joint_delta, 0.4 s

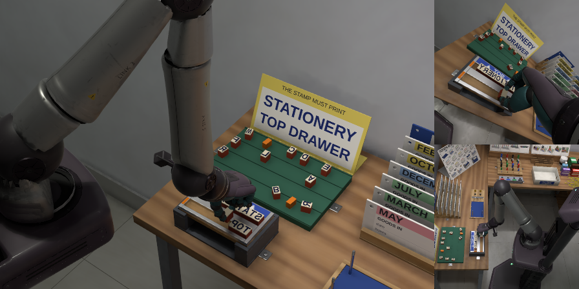R joints 21 49 -6 132 -42 -41 5, 399 -75 88, 0 0 -100, 97 24 0, 7, tips 15 32 124, 15 63 125, 6 45 63, -10 42 56, -22 41 51. Torso joints 818. Base. Camera -167 -778 1087, 46 59 -67, 77 -63 -3

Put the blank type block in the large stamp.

R509542498485508469486493t502516495i502485495m500500500r500500500l500500500 B500500500
